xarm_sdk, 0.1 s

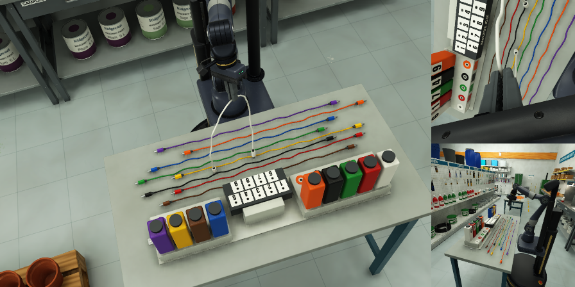R 350 -47 348, 30 1 -95, -80 -54 -26, 4. Base. Camera 1222 -237 1443, -55 7 -83, 27 96 -10
arm.set_servo_cartesian([350.0, -46.5, 348.0, -164.8, -9.0, -58.1])
arm.set_gripper_position(34)
base.move(0.0, 0.0, 0.0)

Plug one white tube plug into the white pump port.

arm.set_servo_cartesian([334.3, -77.5, 296.1, -169.1, -8.8, -49.9])
arm.set_gripper_position(47)
